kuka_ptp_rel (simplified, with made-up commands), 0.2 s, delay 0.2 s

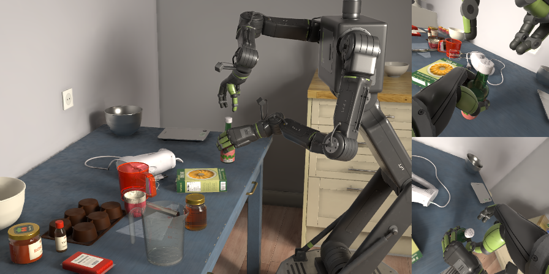R joints 98 0 -107 89 81 -106 151, 452 -8 241, -1 -1 -100, 43 -90 0, 60, tips 15 9 124, 24 84 125, 6 84 125, -10 40 66, -22 39 60. L joints 11 16 -55 103 -38 -54 125, 471 -20 102, 52 -63 -57, -81 -57 -12, 29, tips 17 -20 124, 22 -61 125, 2 -67 125, -14 -71 121, -29 -65 109. Torso joints 452. Camera 588 2037 753, -2 -96 -29, -100 3 -1

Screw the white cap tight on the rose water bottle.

R: PTP_REL {A1 3.14, A2 3.69, A3 0.27, A4 6.46, A5 -1.94, A6 0.18, A7 -3.81}
R: GRIP(60.1)
L: PTP_REL {A1 0.76, A2 0.16, A3 2.34, A4 1.68, A5 1.70, A6 -3.32, A7 -1.64}
L: GRIP(14.3)
